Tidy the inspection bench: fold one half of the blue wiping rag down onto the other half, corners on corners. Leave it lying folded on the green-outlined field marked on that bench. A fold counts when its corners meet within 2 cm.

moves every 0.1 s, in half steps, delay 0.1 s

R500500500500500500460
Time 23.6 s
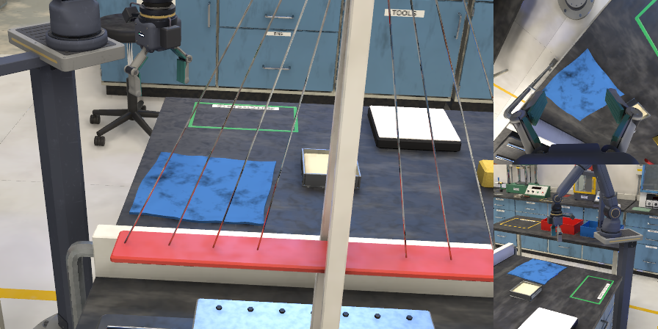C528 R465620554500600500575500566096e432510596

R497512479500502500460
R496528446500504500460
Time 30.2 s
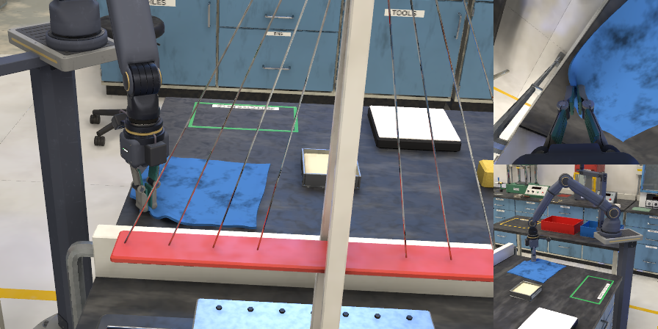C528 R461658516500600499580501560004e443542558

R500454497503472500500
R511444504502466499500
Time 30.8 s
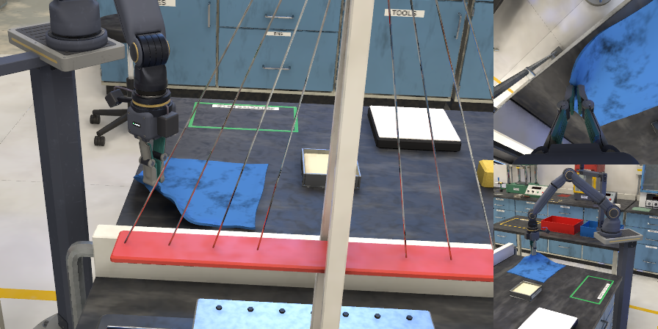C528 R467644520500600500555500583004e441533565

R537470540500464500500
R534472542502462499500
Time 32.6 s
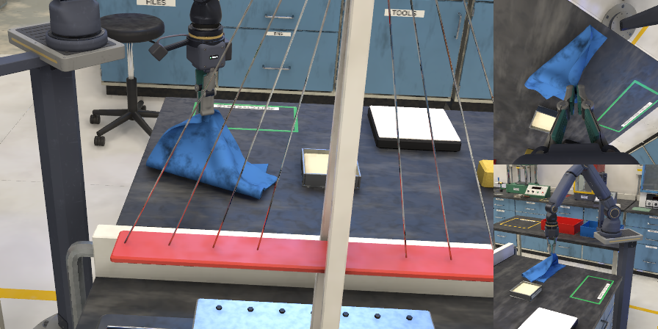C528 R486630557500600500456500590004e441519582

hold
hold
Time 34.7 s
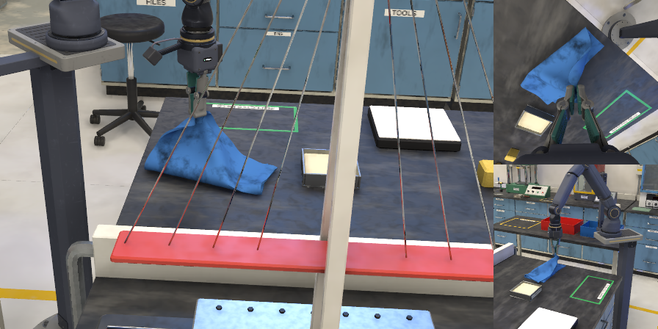C528 R479635556500600500442500582004e438519581

R465544456500490500500
R464552470
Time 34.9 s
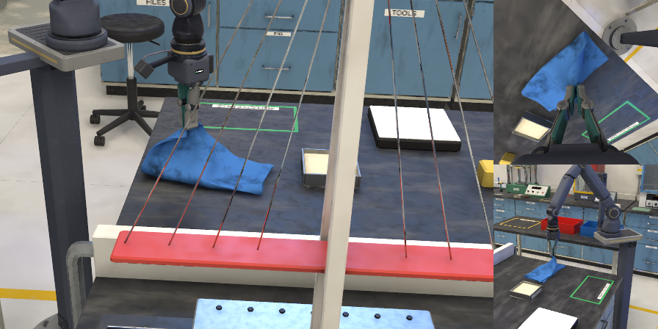C528 R475640552500600501440500580004e438522576

R469554492498498501500
R475552508
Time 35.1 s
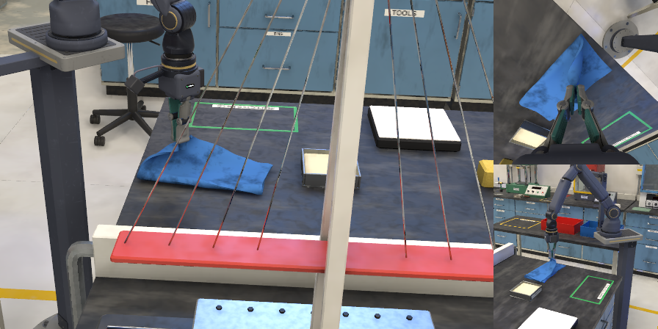C528 R473645551500600500439500580004e439525573

R479544518
R480532523
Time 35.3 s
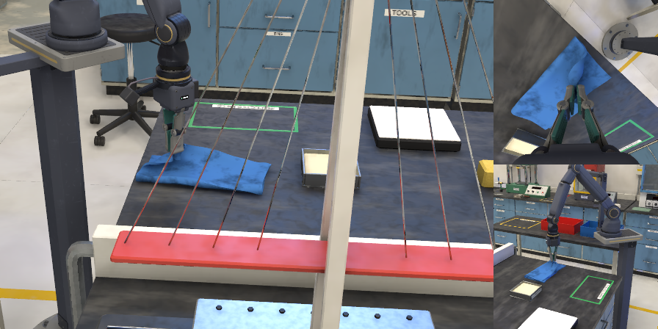C528 R470650553500600500439500579004e441527571

R487518516
hold
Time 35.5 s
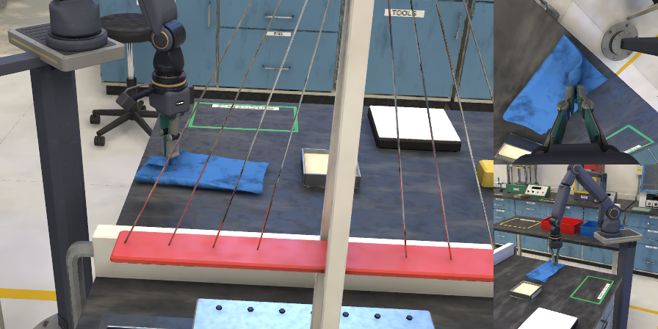C528 R469652555500600500439500580004e442527571

hold
hold
R495506504
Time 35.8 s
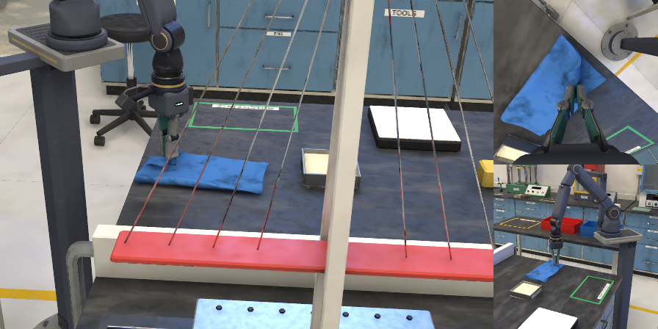C528 R469652555500600500439500580004e442527571

R492510506
R491512508
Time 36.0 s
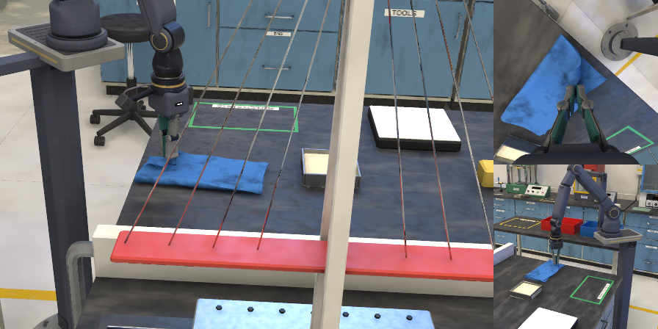C528 R468653556500600500439500579004e443528571

R490512506500498500532
R493508504
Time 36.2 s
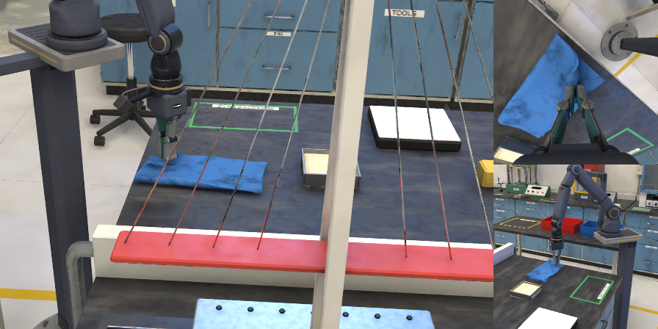C528 R467655556500600500439500579004e443528571

hold
hold
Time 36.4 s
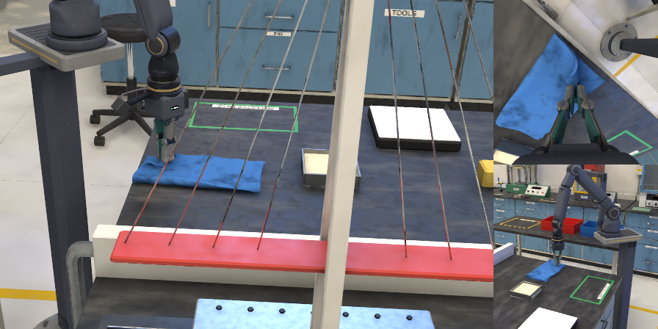C528 R466655557500600500439500579007e443529571

hold
hold
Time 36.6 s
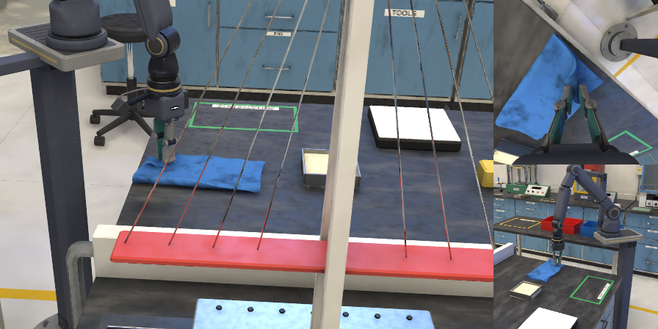C528 R466655557500600500439500579023e444529571

hold
hold
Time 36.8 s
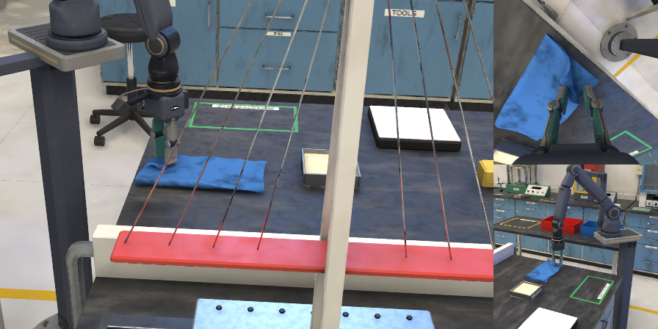C528 R466655557500600500439500579035e444529571

hold
hold
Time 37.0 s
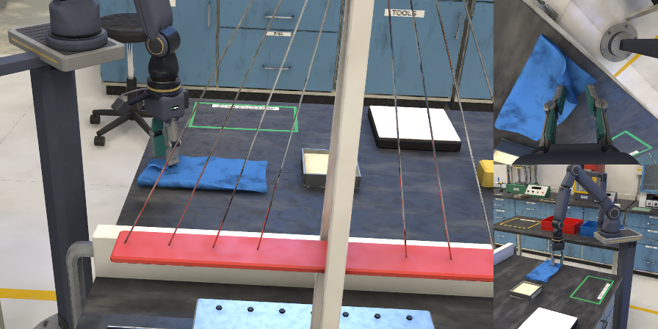C528 R466655557500600500439500579036e444529571

R500476500
R500450500502504499500
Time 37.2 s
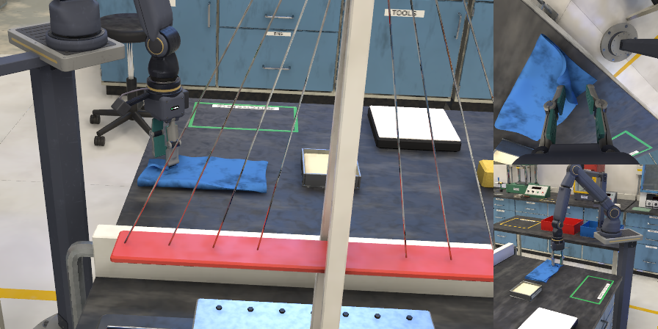C528 R466653557500600500439500579036e442527572

R500440500502512499500
R502446499500520500500
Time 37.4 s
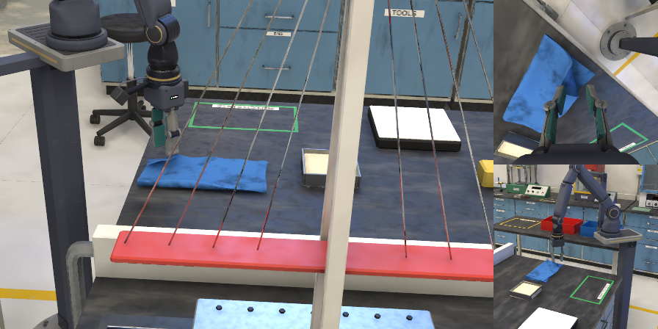C528 R467646557501600500442500581036e438523575

R513468497500528500500
R528490492500532500500
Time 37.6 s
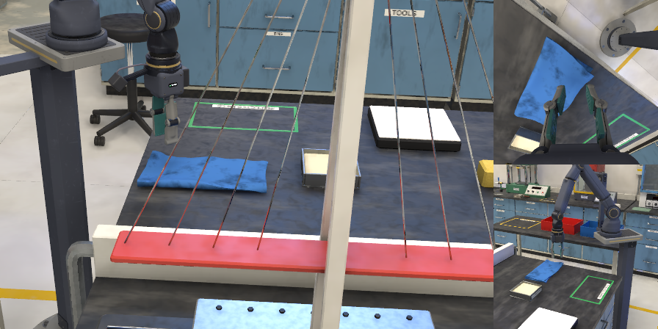C528 R469642556501600500453501588036e436521577

R541498489501534502500
R545500488501536502500
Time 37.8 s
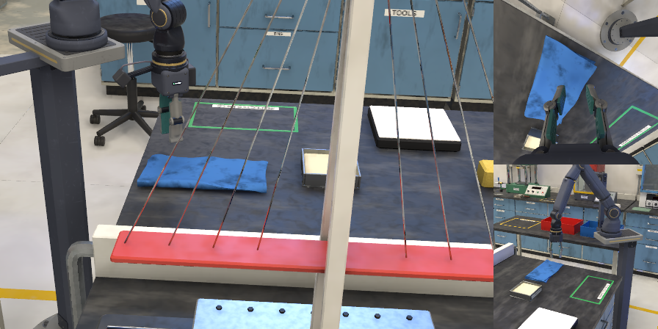C528 R472642555500600500462500593036e439522577

R542504488500536500500
R538508489499536498500
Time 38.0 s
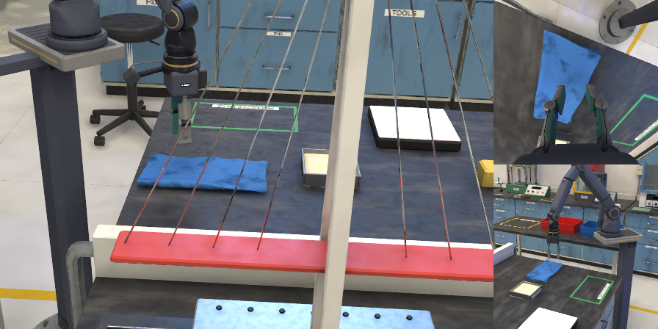C528 R477642554500600500476500597036e443523577

R533514490500536500500
R533520490500536500500
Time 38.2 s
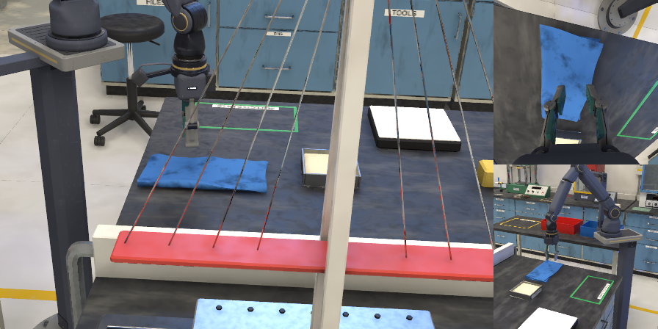C528 R481645552500600500493500600036e446525577

R532526491500536500500
R528528492499532498500
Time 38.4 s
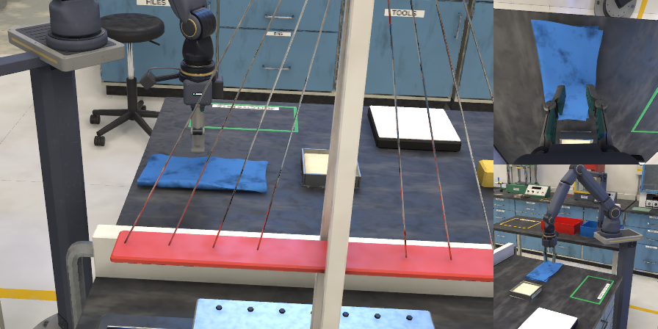C528 R484647552500600500504500600036e450528576

R516518494499520498500
R506506498
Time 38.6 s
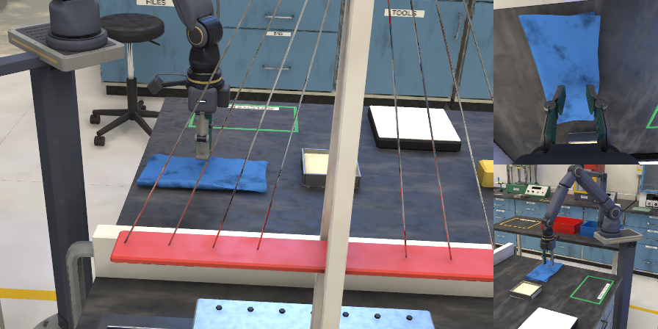C528 R486649551500600500512500599036e453530576

hold
hold
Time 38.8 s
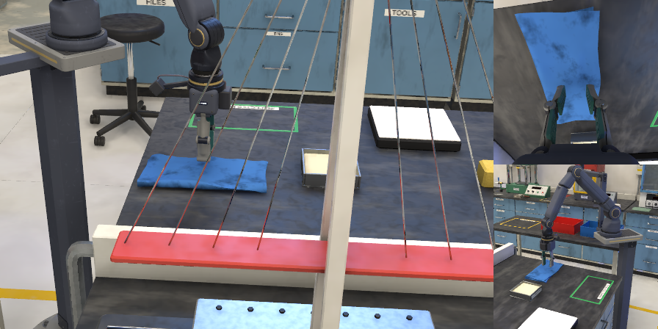C528 R486649551500600500513500599036e453530576

R499516498500496500500
R500530497500494500500
R500532497
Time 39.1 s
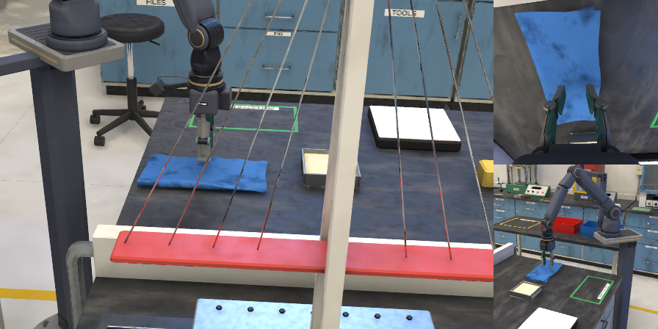C528 R486652551500600500511500599036e454532574

R500526500
R500520500
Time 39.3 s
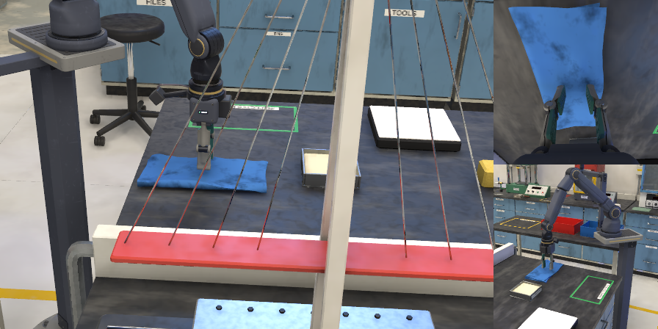C528 R486655550500600500510500600036e455534573

R500516500
R500508500
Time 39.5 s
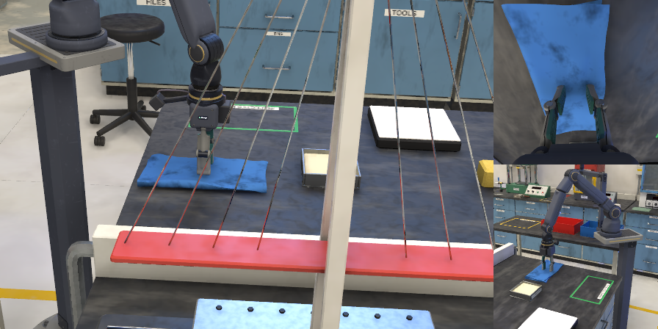C528 R486657550500600500510500599036e456536572

R500504500
R500504500500500500490
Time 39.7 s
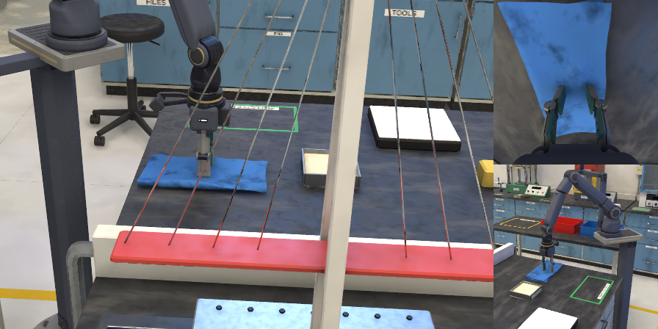C528 R486657550500600500510500599036e456536572

R500502500500500500490
R500502500500500500490
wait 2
R500504500501500502490
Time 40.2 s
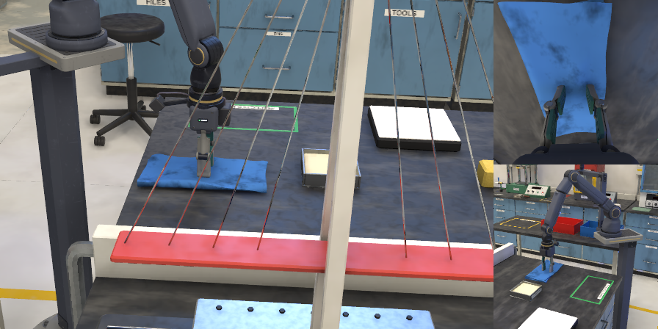C528 R486657550500600500510500599033e456536572

R498504501501498502490
R498504501500498500490
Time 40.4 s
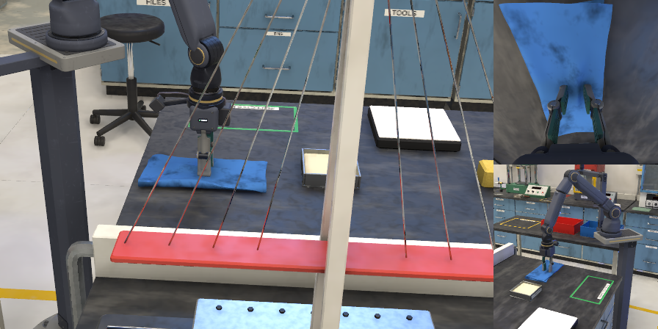C528 R486657550500600500510500600026e456536572

R498504501500500500490
R498504501500500500490
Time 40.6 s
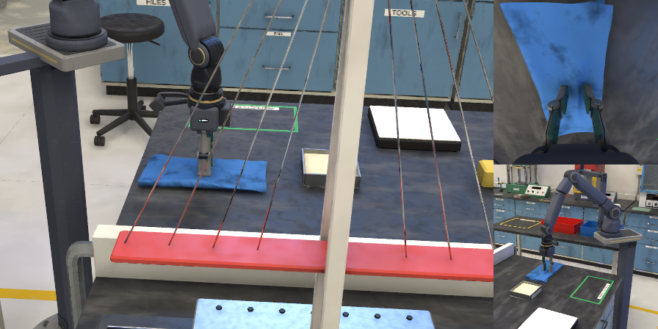C528 R486657550500600500509500600021e456536572

R500504503500500500490
R500504503500500500492
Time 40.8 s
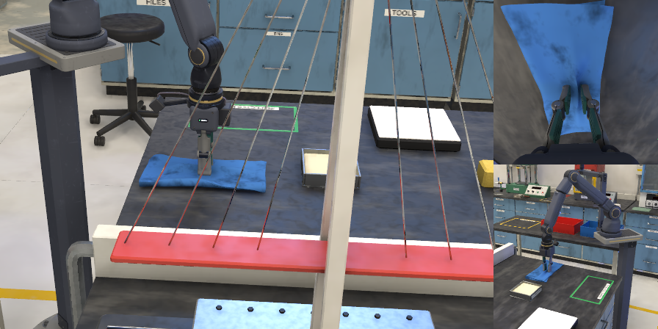C528 R486657550500600500509500600015e456536572

R498504501501500502493
R498502501501500502495
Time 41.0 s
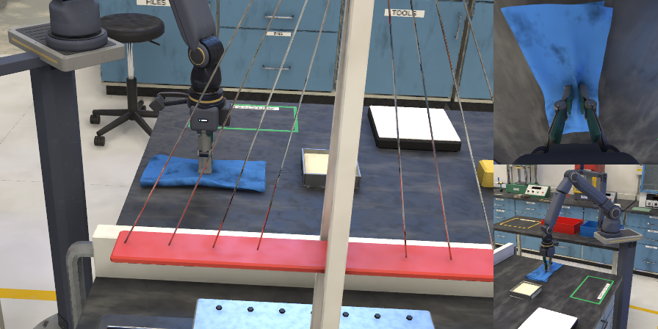C528 R486657550500600500509500600009e456536572

R498502501500500500495
hold
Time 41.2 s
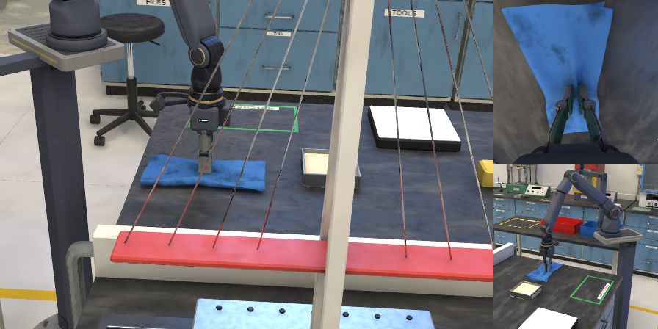C528 R486657550500600500509500600008e456536572

hold
hold
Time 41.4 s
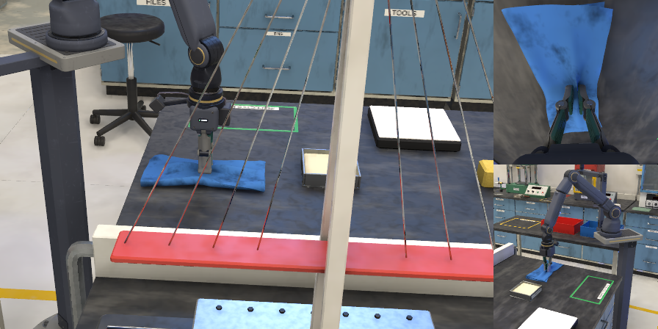C528 R486657550500600500509500600007e456536572

R504500517
R510498539
R515498555
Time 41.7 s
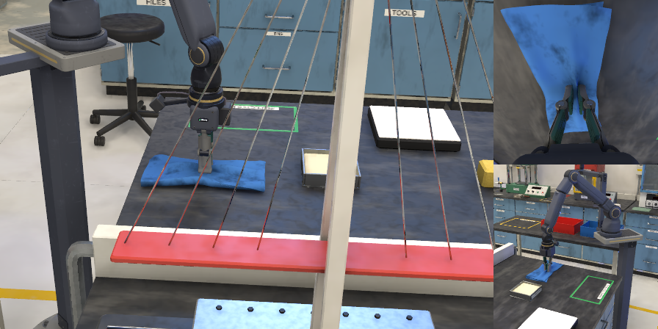C528 R487657553500600500509500600007e458535575

R519498565
R518498571
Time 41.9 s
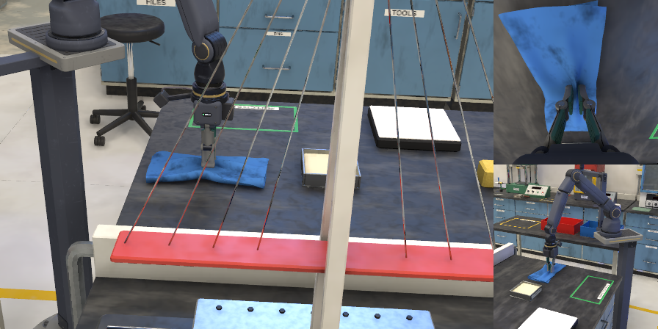C528 R489657561500600500509500600007e460533579

R520500573
R521500574
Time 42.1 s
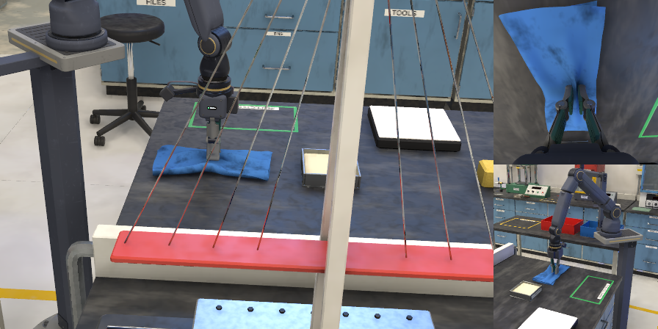C528 R492657569500600500510500600007e463532584

R521500574
R521500574
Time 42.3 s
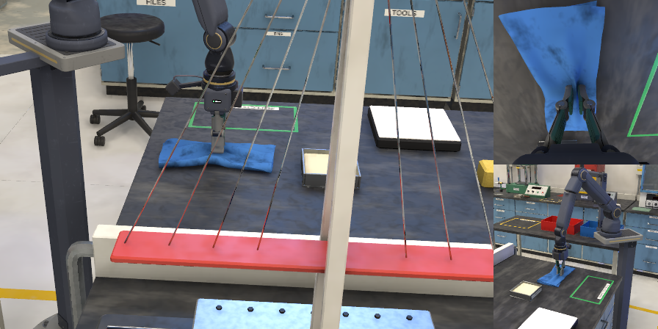C528 R493657576500600500509500600007e466532589

R521500574
R522500576
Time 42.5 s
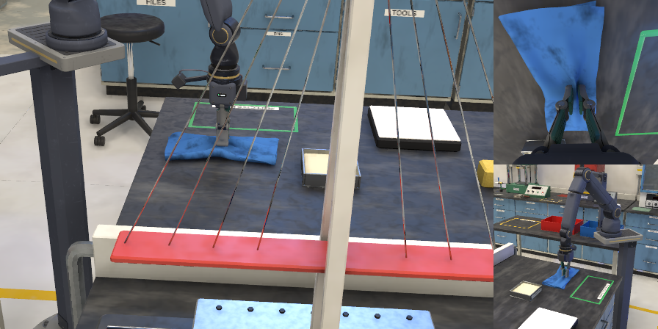C528 R496657584500600500509500600007e468531595

R521500577
R521500577
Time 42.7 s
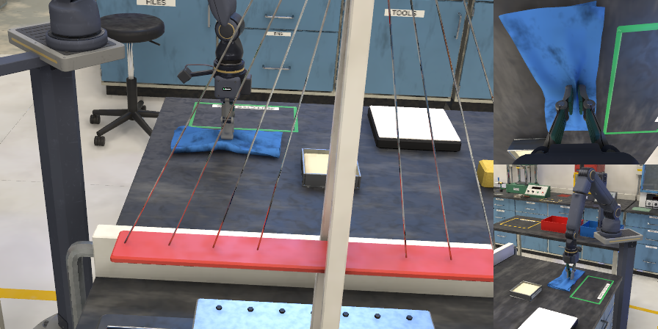C528 R498657592500600500510500600007e470531601

R521500577
R522500578
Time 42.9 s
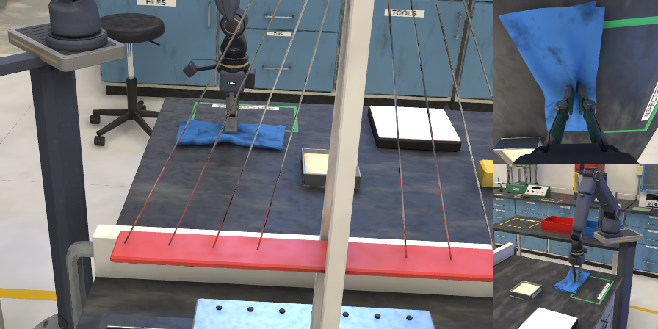C528 R501657601500600500509500600007e472531607

R524500577
R522500576
